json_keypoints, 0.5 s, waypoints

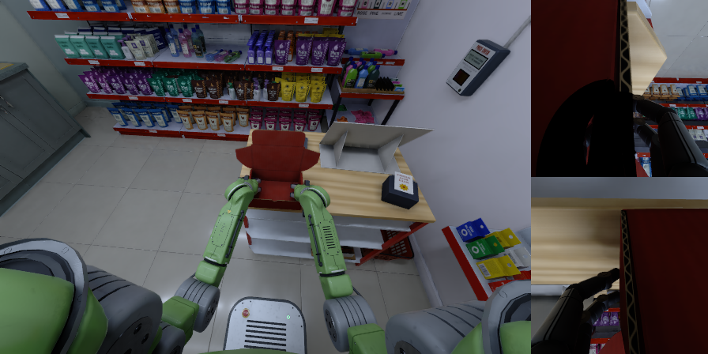R 592 -120 930, 67 3 -74, -3 100 1, 3, tips 19 -4 144, 18 15 143, -18 14 143, -18 -5 143. L 606 112 938, 72 -1 -70, 1 100 0, 7, tips 19 9 145, 18 -14 143, -18 -12 145, -18 9 144. Base. Head 4 52. Camera 108 2 1621, 62 5 -79, 8 -100 0
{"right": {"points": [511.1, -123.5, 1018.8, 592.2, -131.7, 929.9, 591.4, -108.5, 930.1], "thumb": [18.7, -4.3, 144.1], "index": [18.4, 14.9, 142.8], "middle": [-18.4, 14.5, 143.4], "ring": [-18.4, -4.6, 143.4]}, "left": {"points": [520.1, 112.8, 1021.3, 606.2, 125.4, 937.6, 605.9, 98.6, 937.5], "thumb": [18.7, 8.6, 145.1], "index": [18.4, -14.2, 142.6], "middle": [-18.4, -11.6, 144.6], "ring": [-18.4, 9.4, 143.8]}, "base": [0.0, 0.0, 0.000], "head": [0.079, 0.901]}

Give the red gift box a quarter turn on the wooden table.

{"right": {"points": [511.3, -121.2, 1018.4, 592.4, -128.4, 929.6, 591.8, -108.1, 929.8], "thumb": [18.7, 13.5, 133.7], "index": [18.4, -11.7, 129.0], "middle": [-18.4, -11.5, 129.8], "ring": [-18.4, 22.5, 124.8]}, "left": {"points": [520.4, 114.0, 1020.7, 606.4, 123.2, 936.9, 606.2, 103.0, 936.9], "thumb": [18.8, 2.3, 142.2], "index": [18.4, -13.4, 142.3], "middle": [-18.4, 0.0, 139.7], "ring": [-18.4, 2.4, 140.8]}, "base": [10.4, 58.4, -0.085]}
